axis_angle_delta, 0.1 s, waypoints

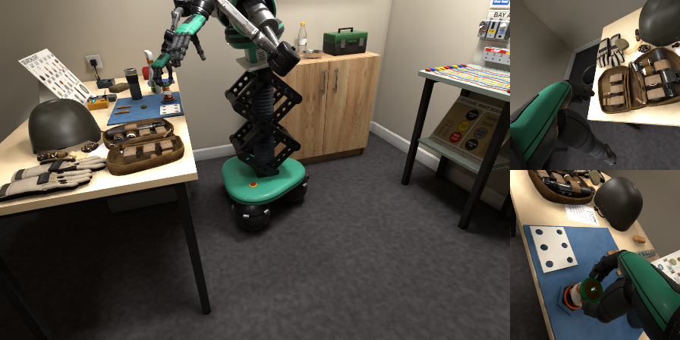R 456 -7 856, 0 1 -100, 75 67 0, 40, tips 15 20 124, 23 74 125, 6 76 125, -10 42 58, -22 41 52. L 346 478 1032, 0 1 -100, -85 -53 -1, 96, tips 15 12 123, 21 -106 124, 4 -106 125, -12 -107 122, -28 -104 102. Base. Camera 388 1541 1207, -19 -84 -51, -97 25 -5

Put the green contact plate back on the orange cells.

right position: 0.0 0.0 0.0; rotation: -0.85 0.33 -0.40 0.1; gripper: 4.2; thumb: 0.0 -0.1 0.0; index: 0.0 0.2 0.0; middle: 0.0 0.2 0.0; ring: 0.0 0.0 0.0; little: 0.0 -0.1 0.0
left position: 0.0 0.0 0.0; rotation: 0.14 -0.12 -0.98 0.5
base: 0.0 0.0 0.0
